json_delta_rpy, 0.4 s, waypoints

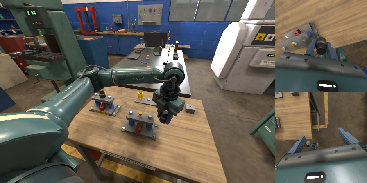R 418 -280 243, 40 17 -90, 38 -92 0, 110. L 422 98 140, 1 0 -100, -34 -94 0, 36. Base. Camera 105 44 490, 71 41 -57, 50 -86 0

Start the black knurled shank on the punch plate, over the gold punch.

{"right": {"position": {"x": -0.5, "y": 0.5, "z": 0.8}, "rotation": {"roll": -0.1, "pitch": 0.0, "yaw": 0.0}}, "left": {"position": {"x": -8.1, "y": 90.0, "z": 21.3}, "rotation": {"roll": 0.0, "pitch": -0.6, "yaw": 0.2}, "grip": 0.23}, "base": {"forward": -0.4, "left": -0.3, "turn_left": 0.0}}
